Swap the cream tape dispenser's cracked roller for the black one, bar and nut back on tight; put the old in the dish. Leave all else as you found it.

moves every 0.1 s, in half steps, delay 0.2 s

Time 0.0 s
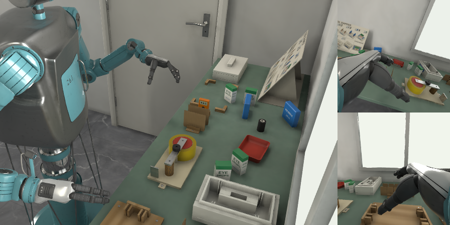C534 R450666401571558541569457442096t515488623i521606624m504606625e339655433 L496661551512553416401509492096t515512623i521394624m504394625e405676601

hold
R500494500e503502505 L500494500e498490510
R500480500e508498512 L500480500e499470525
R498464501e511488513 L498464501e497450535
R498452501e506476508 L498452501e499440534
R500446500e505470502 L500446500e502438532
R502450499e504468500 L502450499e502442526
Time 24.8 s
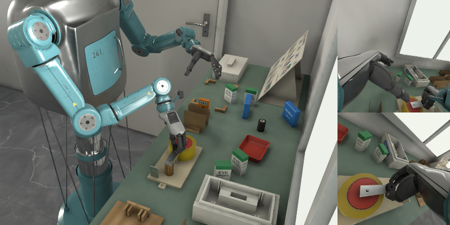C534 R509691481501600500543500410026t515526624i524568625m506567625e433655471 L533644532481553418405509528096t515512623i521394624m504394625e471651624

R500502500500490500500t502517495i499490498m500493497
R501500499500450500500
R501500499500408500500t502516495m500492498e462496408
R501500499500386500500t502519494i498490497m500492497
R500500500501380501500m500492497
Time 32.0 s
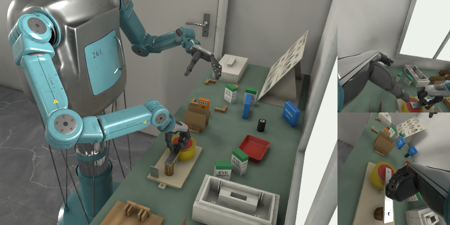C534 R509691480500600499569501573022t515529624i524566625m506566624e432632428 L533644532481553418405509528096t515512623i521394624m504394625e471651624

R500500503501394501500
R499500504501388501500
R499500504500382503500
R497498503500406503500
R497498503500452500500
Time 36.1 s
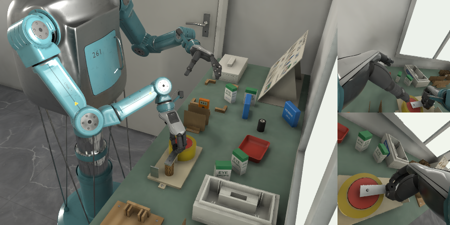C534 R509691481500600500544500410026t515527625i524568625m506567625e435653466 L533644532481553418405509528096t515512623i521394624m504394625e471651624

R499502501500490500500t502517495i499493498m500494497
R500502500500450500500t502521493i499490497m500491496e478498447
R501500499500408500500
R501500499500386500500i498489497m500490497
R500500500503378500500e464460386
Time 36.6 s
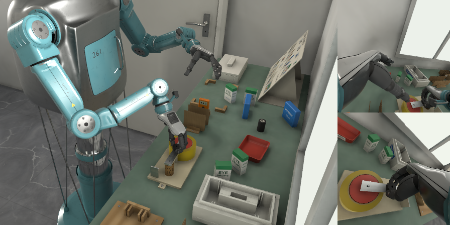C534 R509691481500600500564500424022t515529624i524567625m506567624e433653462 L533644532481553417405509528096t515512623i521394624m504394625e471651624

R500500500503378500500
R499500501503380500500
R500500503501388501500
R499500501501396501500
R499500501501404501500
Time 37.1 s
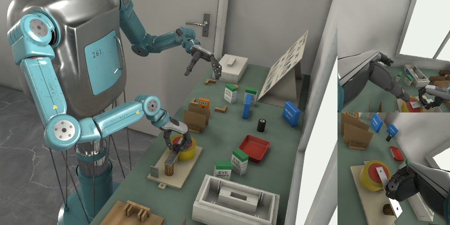C534 R509691480499600499595501531022t515529624i523567625m506566625e427639431 L533644532481553418405509528096t515512623i521394624m504394625e471651624

R499500501501406501500
R499500501501406501500e554466509
R499500501501402501500
R497500503501398501500
R497500503501392501500
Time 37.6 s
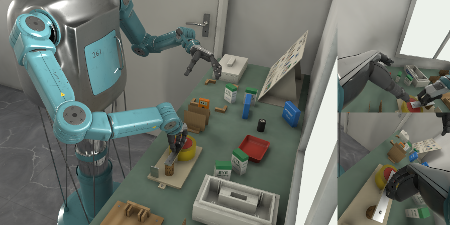C534 R509691480499600499544501590022t515529624i523567625m506566625e436628428 L533644532481553418405509528096t515512623i521394624m504394625e471651624

R497500503501384501500
R497498503501410501500
R497498503499456501500t503521494i499491498m499492497
hold
hold
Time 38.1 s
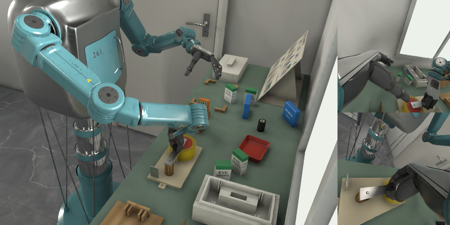C534 R509691481499600500458499591022t515528624i523566625m506565624e457623447 L534644532481553418405509528096t515512623i521394624m504394625e471651624

R500500500500500500500
hold
hold
hold
hold
R500500500
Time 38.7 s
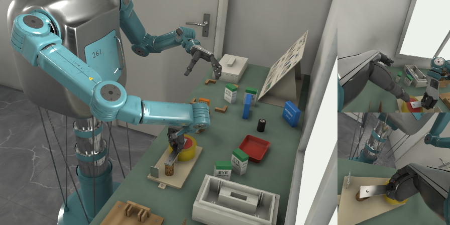C534 R509691480499600500458500591022t515529624i524566625m505566625e457623448 L533644532481553418405509528096t515512623i521394624m504394625e471651624

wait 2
Rt501521493
Rt501514496i499494498m500495498
R497500503t500503500i500499500m500499500
R496500504t500499500i500501500m500501500
R497500503500502500500t500499500i500502500m500501500
R496500502500516500500t500499500i500502500m500502500
R499502501499558501500t501499499i500503500m500503500
R499502499500598500500t501499499
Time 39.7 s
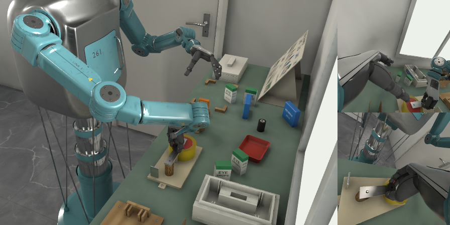C534 R509691481500600500460500591027t514525625i524568625m505567625e456624446 L533644532481553418405509528096t515512623i521394624m504394625e471651624

R499500499501612499500m500501500e411520416
R499498499501612499500
R500498500501602499500t500499500e430516455
R501498501501594499500m501501500
R500500500501592499500
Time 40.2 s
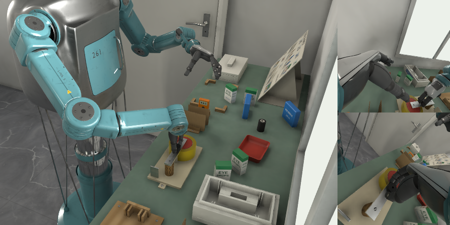C534 R508691481499600499536502593031t515524624i524570625m505569625e440628431 L533643532481553418405510528096t515512623i521394624m504394625e471651624

R499500501501592499500
R501498501500592497500
R501500501499602499500
R503500500499614499500
R501500499499620499500
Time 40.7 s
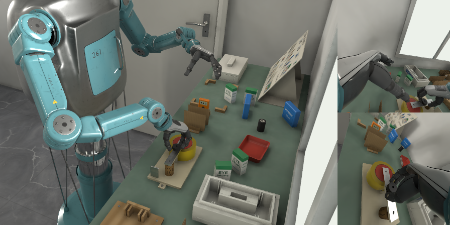C534 R508691481499600500597501526032t515523624i524570625m506571625e427640433 L533644532481553418405509528096t515512623i521394624m504394625e471651624

R500500500499622499500
R500500500497622500500
R499500501497620500500e549520618
R497500503499586501500
R497500503499538501500
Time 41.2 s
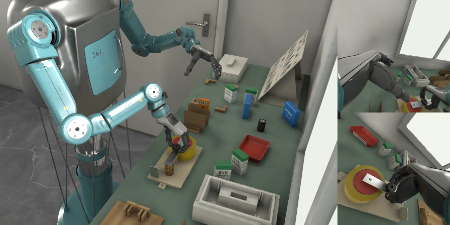C534 R509691481501600501567501426032t515523624i524570625m506570625e433652460 L533644532481553418405509528096t515512623i521394624m504394625e471651624

hold
hold
Ri500499500
R501502501t500504500i500495500m500496500
hold
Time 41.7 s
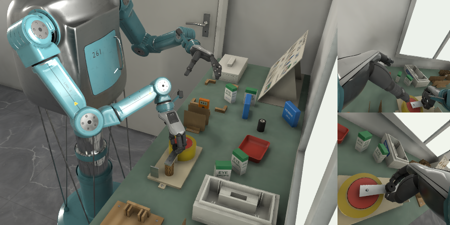C534 R508691481501600501544500410032t515523624i524570625m506570625e435652465 L533644532481553418405509528096t515512623i521394624m504394625e471651624

Rt500504500i500498500m500496500
R500500500500498500500t500503501i500501500m500496501
R500500500500490500500t500502500i500497500m500499500
R500500500500450500500t501510497i499493498m500496498
R500502500500408500500e462490411
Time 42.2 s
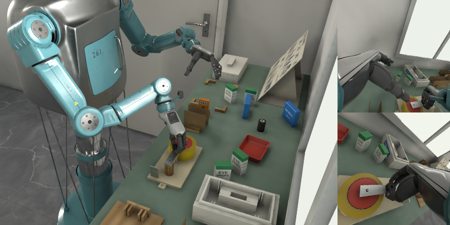C534 R509691481500600500544500410026t515526624i524568626m506567625e435652465 L533644532481553418405509528096t515512623i521394624m504394625e471651624

R500500500500386500500t501512496i499493498m500494497
R500500500501380501500t501513496i499493498m500494498
R499500501501378501500t501515496i499492498m500493498e478446396
R499500501501380501500t501517495i499491497m500492497
R499500501501390501500t501518495i499490498
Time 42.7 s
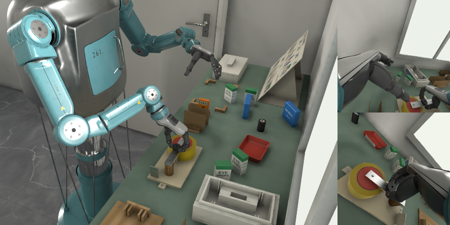C534 R509691481500600500595500469023t515528624i524566625m506566624e427648444 L533643532481553418405510528096t515512623i521394624m504394625e471651624

R499500501503398503500
R499500501503404503500
R500500500501408501500
R500500500501410501500
R499500501501406501500
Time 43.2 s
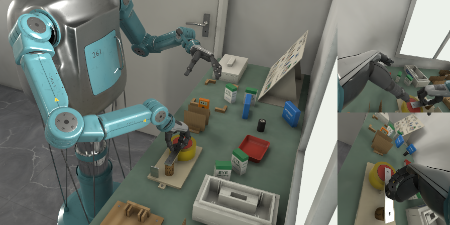C534 R509691481499600499572501569022t514528624i524565625m506566625e434629427 L533644532481553418405509528096t515512623i521394624m504394625e471651624

R499500501501400501500
R499500501501392501500t504518495i498491497
R499500501500384500500
R499498501500406500500
R497498503500452500500
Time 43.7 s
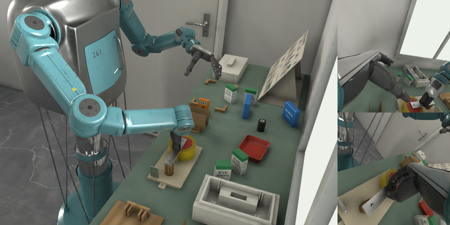C534 R509691480499600499499500600022t514528624i524565625m506566624e448626437 L533644532481553418405509528096t515512623i521394624m504394625e471651624

hold
hold
hold
R499500501500500500500
hold
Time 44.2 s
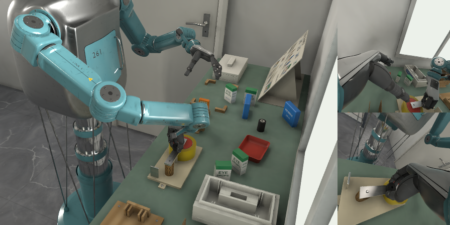C534 R509691481499600500458500591023t515527624i524565625m506565624e457623447 L533644532481553418405509528096t515512623i521394624m504394625e471651624

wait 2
Rt501512497i499495499m500496499
R497500500499502501500t500502500i500499500m500499500
Rt500499500i500501500m500501500
R499500501499510499500t500499500i500501500m500501500
R500500500499550499500t501499500i500502500m500502500
